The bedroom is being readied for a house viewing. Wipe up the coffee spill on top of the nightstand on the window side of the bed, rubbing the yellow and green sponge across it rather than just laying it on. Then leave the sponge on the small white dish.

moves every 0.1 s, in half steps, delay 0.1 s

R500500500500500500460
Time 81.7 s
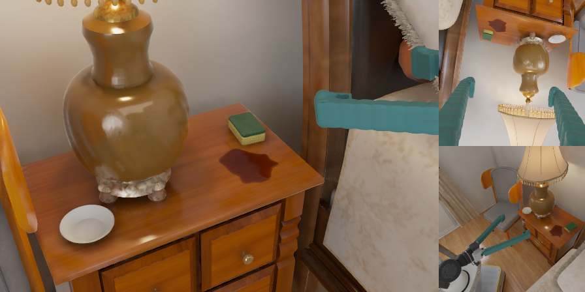C536 R553596418438529573423498436190e586481249

R497504508501496496460
R493514520504492488460
R488526538509486477500
R481536550515478469460
R475546566518472461460
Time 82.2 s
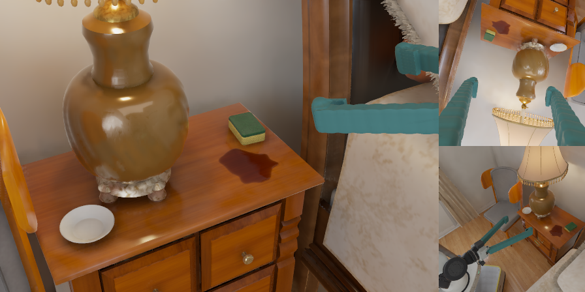C536 R550601425436535568432514429167e590480260

R471554578521468454460
R470558582522464449460
R472560583522462449460
R472560583525462452460
R472558583525462452500
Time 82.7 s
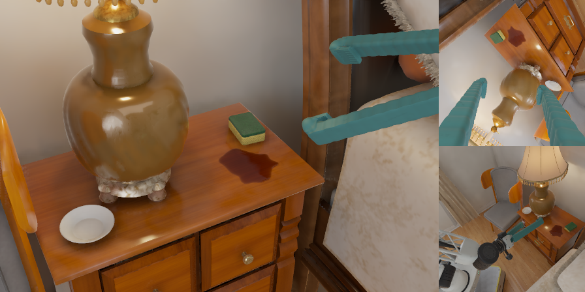C536 R543617447435553554475552418122e595483289

R474558585524460453500
R475558586526460454500
R477560587524460456500
R476556584526458457500
R477558587526456457500
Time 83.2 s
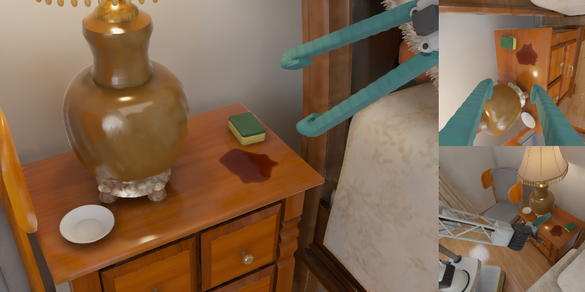C536 R537633471443571542533566433100e592491317

R477558587526456457500
R477558587523456458500
R478556585523456458500
R480556589523456458500
R480556589523454458500
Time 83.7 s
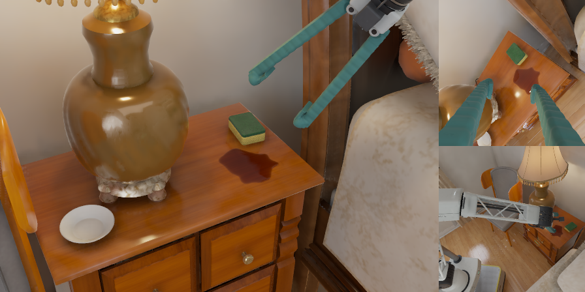C536 R531649495458584534581552471100e583503343

R480558589522454459500
R481556588522454459500
R483554582519456460500
R482550573517460463500
R486546561513466468500
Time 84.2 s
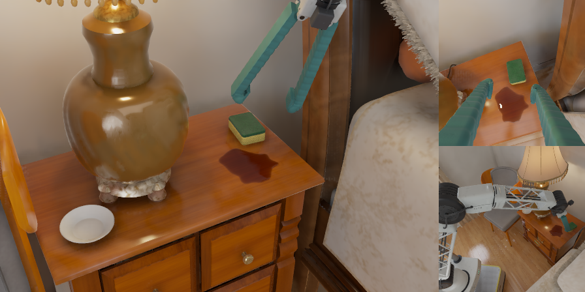C536 R527664517477592533597518517100e571518365

R491540547512470474500
R493530534508478481500
R495520524507486487500
R499514512504492491500
hold
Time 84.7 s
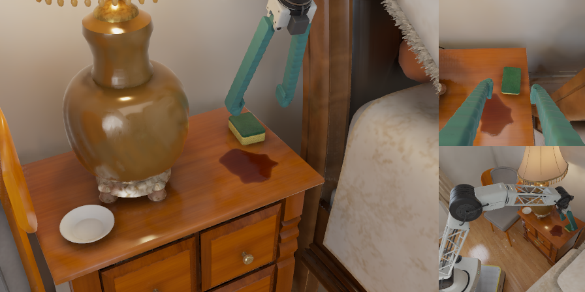C536 R525672526487593534593500536100e564526373

hold
R500498500
hold
R500502500
R496510505
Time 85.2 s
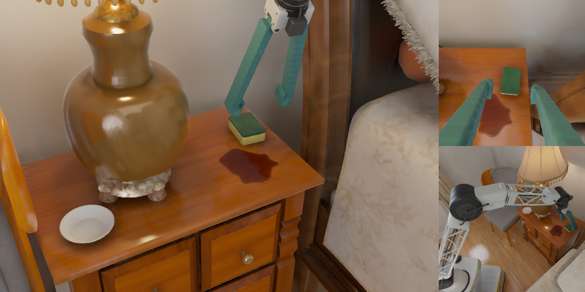C536 R525672526487593535593500536100e564526373

R493522513
R488538521500498500500
R484548526502496501500
R485554528
R486554527502498501490
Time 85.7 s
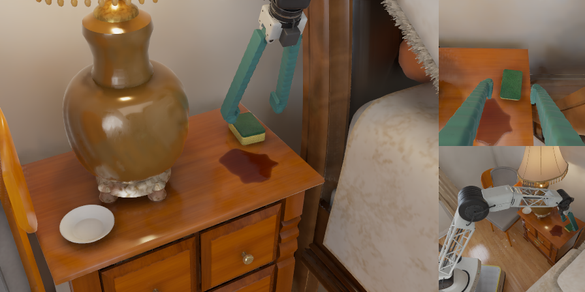C536 R522682532486593534593500538100e562533381

R488550523
R492542519
R493536513
R495530511500500500460
R497522508500500500460
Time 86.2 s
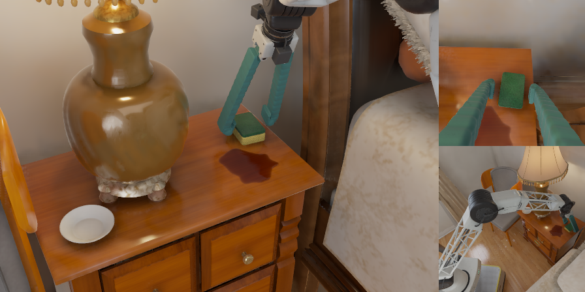C536 R519694537486593534592500538084e560541387

R498514506502500501460
R500504503502500501467
hold
hold
hold
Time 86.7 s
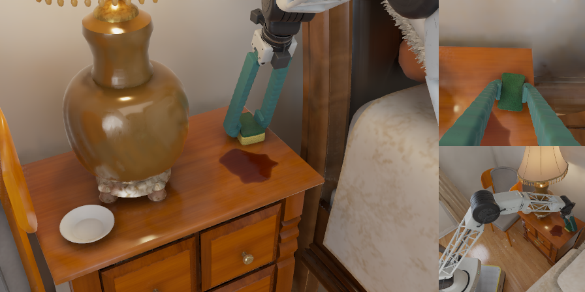C536 R519695538486593534592500538047e560541388

hold
R502488497
R506474492500496500500
R515464479500488500500
R526466464498482499500
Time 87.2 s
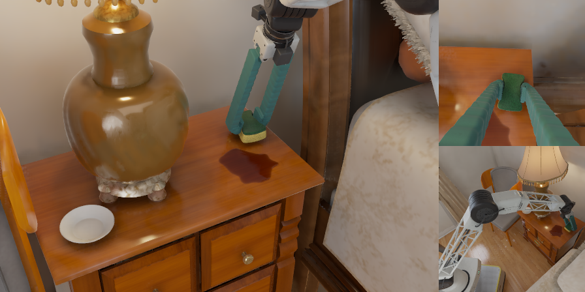C536 R521691535484593534591500542045e562538386

R532482456498476499500
R534506453497476500500
R527528463497480500500
R515536476498486499500
R508534489
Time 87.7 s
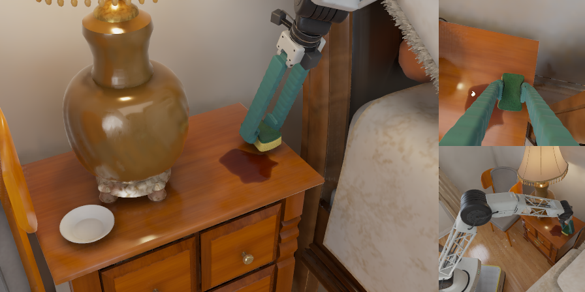C536 R528694525479593530582500558045e569533382

R505524496
R502514497
R501510498
hold
hold
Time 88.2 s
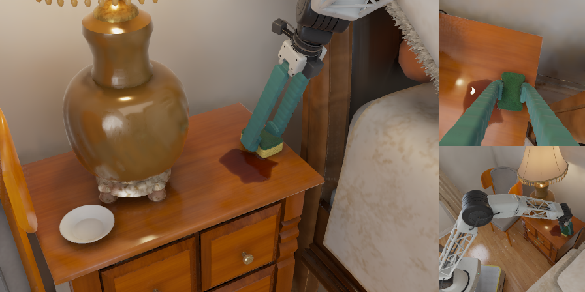C536 R528696525479593530581500558045e569534383

R491506491
R478506482
R462506470
R450506464
R442504458
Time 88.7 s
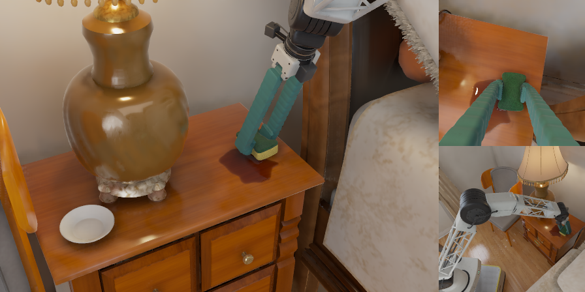C536 R522696520479593530581499558045e565532380

R438504456
R438504453
R440504454
R441504452
R447504450
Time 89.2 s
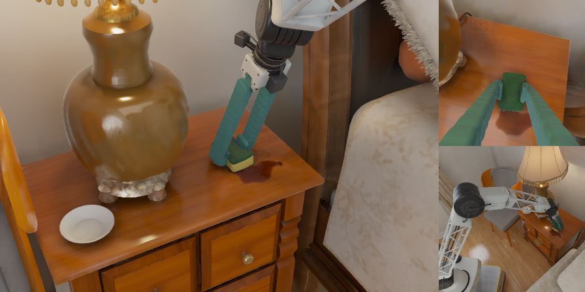C536 R506696508480593531581499558045e557527373

R478504445494500501500
R514504443
R542504469
R557504499
R563506526
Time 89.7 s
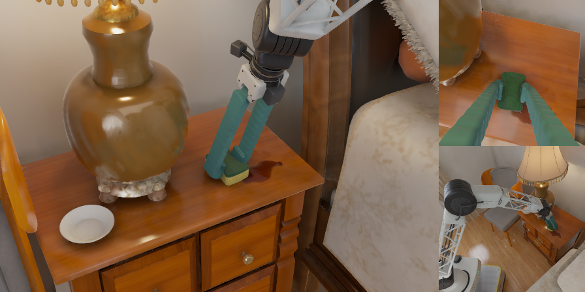C536 R509696499479593529581500558045e559522368

R561504539
R560506543501500498500
R563504546
R560504546
R558504542
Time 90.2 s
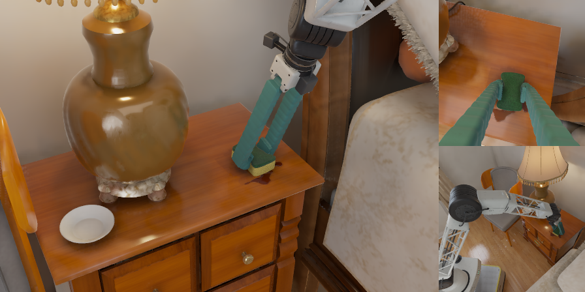C536 R525696510478594528581501559045e568526375

R562504527
R563504506
R543504474
R519504450
R487504443
